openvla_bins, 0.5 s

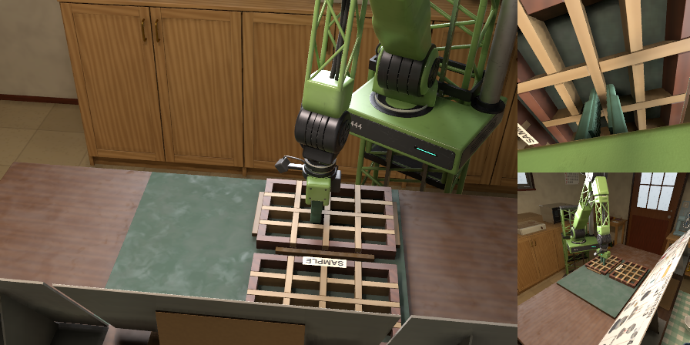R 124 103 1413, -1 79 61, 11 -60 79, 11. Camera 954, 0 -80 -60

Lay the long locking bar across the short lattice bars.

128 128 128 128 128 128 59
